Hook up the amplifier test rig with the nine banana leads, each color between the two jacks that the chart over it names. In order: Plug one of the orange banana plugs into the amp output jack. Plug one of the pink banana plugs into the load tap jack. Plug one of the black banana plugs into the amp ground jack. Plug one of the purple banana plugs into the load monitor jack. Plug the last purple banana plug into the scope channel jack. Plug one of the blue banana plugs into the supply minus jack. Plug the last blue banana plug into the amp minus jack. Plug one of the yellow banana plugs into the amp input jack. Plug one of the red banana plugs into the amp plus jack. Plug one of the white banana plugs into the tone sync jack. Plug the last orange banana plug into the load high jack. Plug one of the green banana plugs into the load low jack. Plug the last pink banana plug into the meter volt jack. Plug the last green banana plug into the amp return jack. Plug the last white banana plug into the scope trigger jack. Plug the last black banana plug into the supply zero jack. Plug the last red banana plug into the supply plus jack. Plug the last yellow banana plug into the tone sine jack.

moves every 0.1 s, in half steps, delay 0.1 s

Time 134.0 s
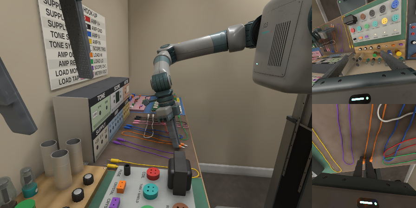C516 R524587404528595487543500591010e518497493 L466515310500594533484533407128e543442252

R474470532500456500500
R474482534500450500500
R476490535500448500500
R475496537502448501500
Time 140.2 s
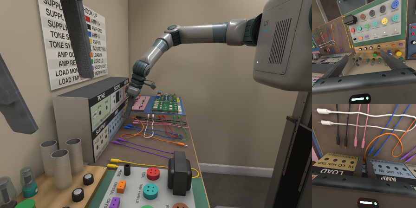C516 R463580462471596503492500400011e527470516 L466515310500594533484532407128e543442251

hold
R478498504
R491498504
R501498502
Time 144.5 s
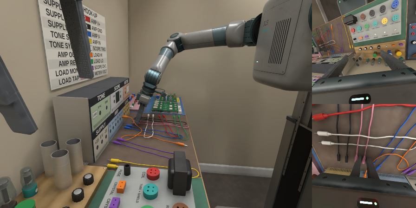C516 R476590464469595503491500400021e533479523 L466515310500594533484532407128e543442251

hold
hold
hold
R504496501
R510478501
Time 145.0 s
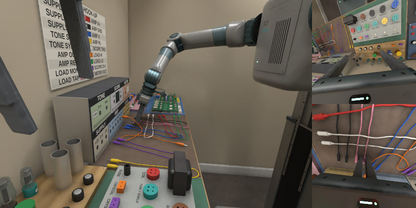C516 R476590464469595503491500400011e533479523 L466515310500594533484532407128e543442251

R515454504
R520428518
R520416541
R506436574
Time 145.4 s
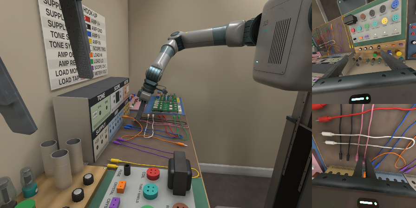C516 R478584464469595503491500400011e535476526 L465515310500594533484533407128e543442251

R490468605e555470557
R476498626e554486552
R470512631e548496544
R471516621e540502536
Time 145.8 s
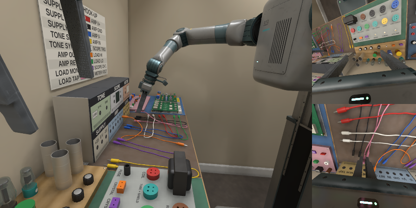C516 R477577478469595503491500400011e544470534 L466515310500594533484533407128e543442251

R474514601e532512526
R478508573e526520520
R485504548e517520513
R489502524e505518504
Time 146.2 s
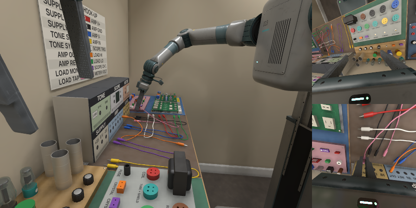C516 R473580496469595503491500400011e551471540 L466515310500594533484532407128e543442251

R495500511
hold
hold
R502498501
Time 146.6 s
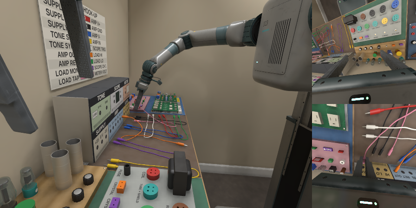C516 R471580499469595503491500400011e552473541 L466515310500594533484532407128e543442251

hold
hold
R500500500499498502500
R496500501
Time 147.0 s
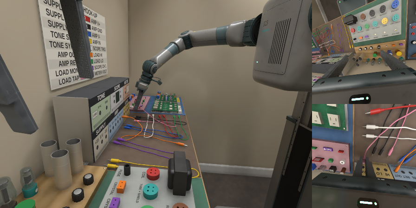C516 R471580499469595503491500400011e552473541 L466515310500594533484532407128e543442251

R487500501
R479498500499500502500
R475498501
R475498501
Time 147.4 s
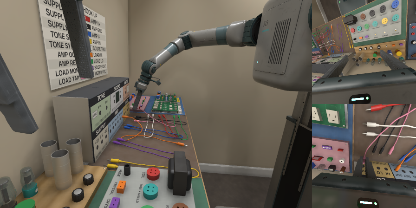C516 R469580499468595502491500400011e551473540 L466515310500594533484532407128e543442251

R472498503
R470498502
R466498503
R468498504
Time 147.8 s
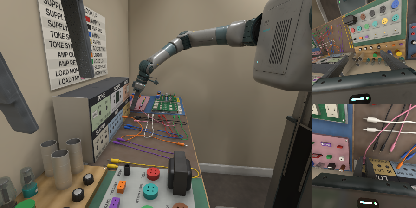C516 R466580499469595502491500400011e549474538 L466515310500594533484532407128e543442251

hold
hold
R491498502
R504498501
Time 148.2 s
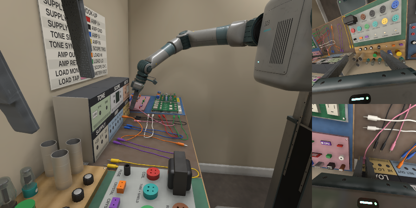C516 R465580499470595502491500400011e547474537 L466515310500594533484533407128e542442252

R506498502
R506498500501500504500
R504498499
hold
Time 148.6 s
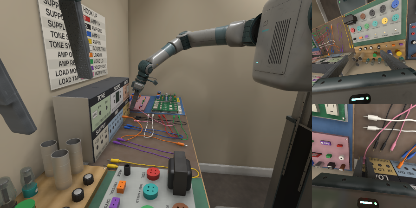C516 R465580499468595503491500400011e548474538 L465515310500594533484532407128e542442251

hold
hold
R502498499500500500510
hold
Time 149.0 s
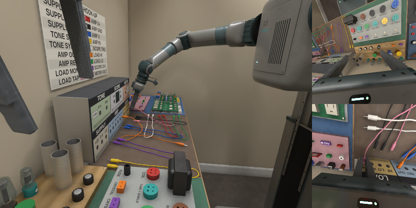C516 R465580499468595503491500400013e548474538 L465515310500594533484532407128e543442251

hold
hold
R506488502
R512470501
R524456488499502502500
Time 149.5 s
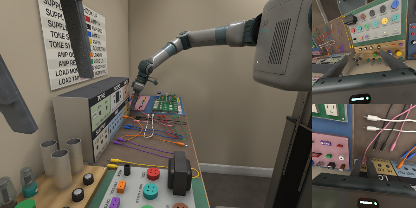C516 R465580499468595503491500400021e549474538 L466515310500594533484532407128e543442251

R541452466500506500500e508474508
R556464441500510500500e500480500
R563480422499512498500e485488488
R562492419499512498500
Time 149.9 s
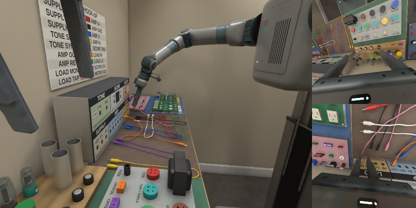C516 R470574495468595504489500401021e551470540 L466515310500594533484532407128e543442251

R553498428499512498500
R540498447501510498500
R529500464
R518500480
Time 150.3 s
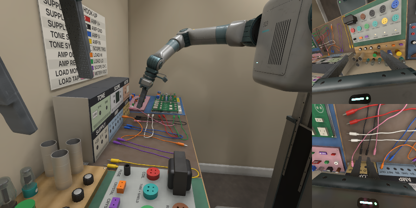C516 R478573483469595506482500402021e548470538 L465515310500594533484533407128e543442251

R511500489
hold
hold
hold
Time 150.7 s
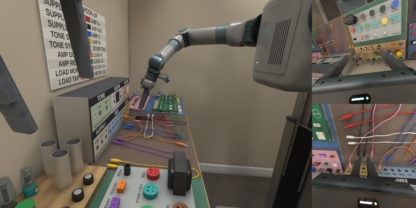C516 R481573480469595506481500402021e547471537 L466515310500594533484532407128e543442251

hold
R496518501500502500500
R489538501
R483562502
R481572503500502500500
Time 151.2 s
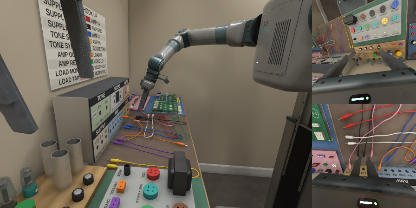C516 R480575480470595506480500402021e546472536 L466515310500594533484532407128e543442251

R484566504
R489554501
R493536502
R498526501
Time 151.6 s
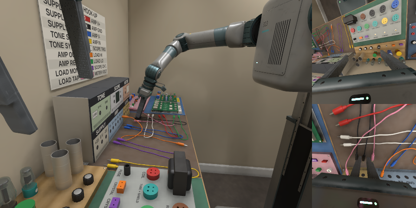C516 R477586480470595507479500402021e543478533 L465515310500594533484532407128e543442251

R498514501
R500508500
R500502500
hold
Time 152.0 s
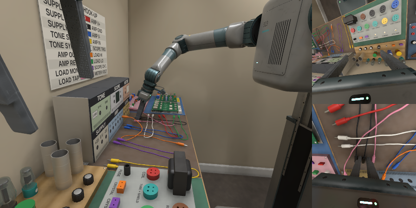C516 R476590481470595507479500402021e542481533 L466515310500594533484532407128e543442251

hold
R502498501500500500479
hold
hold
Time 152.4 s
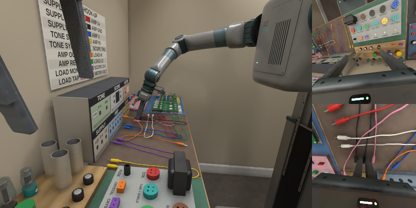C516 R476590480470595507479500402011e542481532 L466515310500594533484532407128e543442251

hold
R502496501
R509478498
R513456489e503476505
R516432465499498502500e493464496
